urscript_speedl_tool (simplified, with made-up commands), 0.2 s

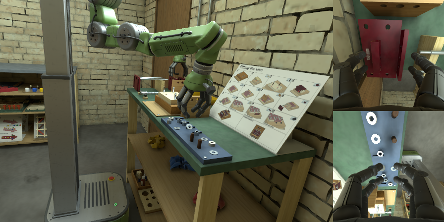R 103 202 683, -9 97 22, -93 0 -36, 23, tips 18 -20 146, 18 20 147, -18 20 147, -18 -20 147. L 104 175 1556, 0 100 0, -93 0 -36, 102, tips 18 59 147, 18 -59 147, -18 -59 147, -18 58 146. Base. Camera 1153, 2 29 96, 100 -8 0

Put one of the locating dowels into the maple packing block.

right: speedl(in_tool([0.104, 0.042, 0.010, 0.01, -0.05, 0.00]), a=5)
right: rq_move(207)
right: set_thumb([0.000, 0.000, 0.000])
right: set_index([0.000, 0.000, 0.000])
right: set_middle([0.000, 0.000, 0.000])
right: set_ring([0.000, 0.000, 0.000])
left: speedl(in_tool([0.000, 0.000, 0.000, 0.00, 0.00, 0.00]), a=5)
left: rq_move(50)
left: set_thumb([0.000, 0.000, 0.000])
left: set_index([0.000, 0.000, 0.000])
left: set_middle([0.000, 0.000, 0.000])
left: set_ring([0.000, 0.000, 0.000])
set_base([0.000, 0.000, 0.00])
